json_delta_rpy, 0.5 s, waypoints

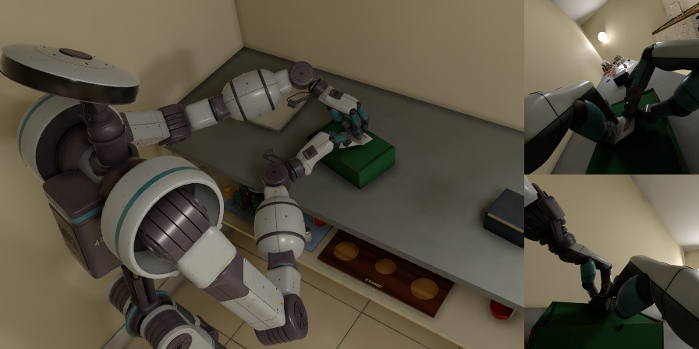R 691 -6 970, 88 -3 -47, 42 -43 80, 0, tips 23 51 152, 31 67 156, 6 63 153. L 760 -8 957, 11 -37 -92, -24 89 -38, 0, tips 21 -55 151, 30 -67 155, 6 -63 154. Base. Camera -269 -944 2215, 40 58 -71, 72 -68 -15

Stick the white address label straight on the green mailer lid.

{"right": {"position": {"x": 1.9, "y": -0.2, "z": -0.6}, "rotation": {"roll": 0.0, "pitch": 0.2, "yaw": 0.0}, "grip": 0.23, "thumb": {"thumb_x": -1.2, "thumb_y": -18.6, "thumb_z": 1.9}, "index": {"index_x": -1.2, "index_y": 18.0, "index_z": -4.8}, "middle": {"middle_x": 0.0, "middle_y": 13.1, "middle_z": 1.5}}, "left": {"position": {"x": 2.1, "y": -2.4, "z": -11.4}, "rotation": {"roll": 0.1, "pitch": 0.0, "yaw": 0.0}, "thumb": {"thumb_x": 0.0, "thumb_y": -1.0, "thumb_z": -1.3}, "index": {"index_x": 0.2, "index_y": 7.0, "index_z": -2.0}, "middle": {"middle_x": 0.2, "middle_y": 2.4, "middle_z": -1.0}}, "base": {"forward": 0.0, "left": -0.2, "turn_left": 0.0}}
